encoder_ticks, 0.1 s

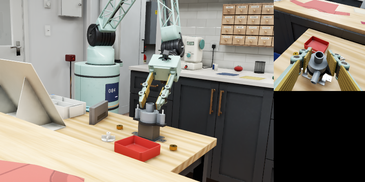R joints 18 48 118 -115 51 -15, 746 -483 957, 23 -81 -53, -96 -28 1, 50. Torso joints 153. Camera 1314 -1351 1196, -58 79 -19, 80 60 4
2254,2593,3392,736,2626,1872,50,153

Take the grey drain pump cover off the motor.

2255,2599,3391,729,2626,1879,50,153
